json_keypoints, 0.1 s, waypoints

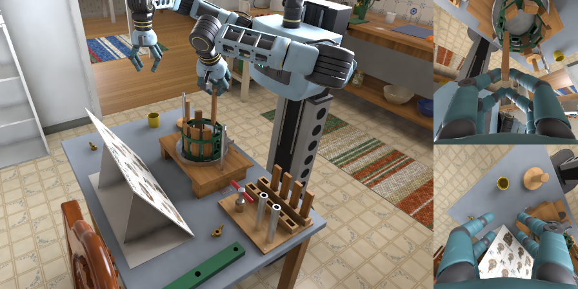R 504 -247 291, 0 0 -100, -81 59 0, 36, tips 19 -26 131, 19 26 131, -19 26 131, -19 -26 131. L 409 63 314, -38 -31 -87, 66 -75 -2, 6, tips 19 10 130, 19 -12 131, -19 -5 128, -19 5 128. Base. Camera 908 786 734, -47 -66 -59, -83 56 4
{"right": {"points": [503.2, -247.5, 411.0, 526.3, -264.0, 291.1, 481.4, -231.0, 290.9], "thumb": [18.8, -26.1, 131.4], "index": [18.6, 25.7, 131.1], "middle": [-18.6, 25.9, 130.9], "ring": [-18.6, -26.4, 131.1]}, "left": {"points": [454.9, 101.2, 418.6, 417.7, 53.7, 314.0, 400.5, 73.2, 314.5], "thumb": [18.6, 10.1, 130.1], "index": [18.6, -12.0, 130.6], "middle": [-18.6, -5.3, 128.4], "ring": [-18.6, 5.5, 128.2]}, "base": [0.0, 0.0, 0.000]}

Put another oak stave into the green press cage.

{"right": {"points": [502.8, -248.5, 411.0, 526.4, -265.2, 291.1, 480.3, -231.4, 291.0], "index": [18.6, 26.4, 131.2], "middle": [-18.6, 26.2, 131.3], "ring": [-18.6, -27.2, 131.0]}, "left": {"points": [493.1, 16.2, 433.8, 443.6, -18.4, 329.7, 434.7, -0.6, 329.9], "thumb": [18.6, -2.9, 124.1], "index": [18.6, 10.0, 119.6], "middle": [-18.6, 9.8, 120.2], "ring": [-18.6, -8.6, 120.3]}, "base": [0.0, -0.4, 0.000]}
